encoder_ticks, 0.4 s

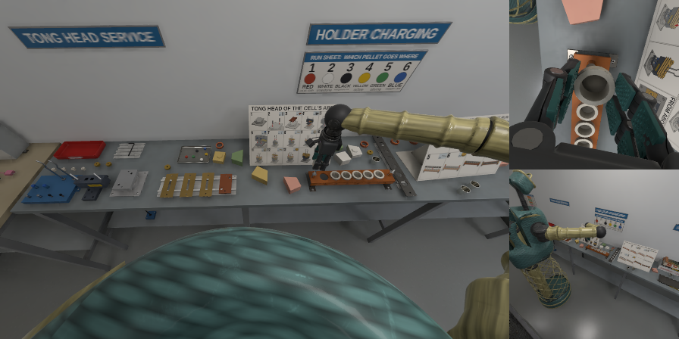R joints 95 43 71 112 -92 -75 -26, 669 -138 1004, -2 -1 -100, 100 8 -2, 44. Torso joints 797. Base. Camera 121 16 1636, 57 14 -81, 23 -97 0
3126,2541,2859,3327,1000,1193,1755,44,797,0,0,2048

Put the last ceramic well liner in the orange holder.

3107,2580,2825,3308,971,1227,1602,40,797,0,0,2048
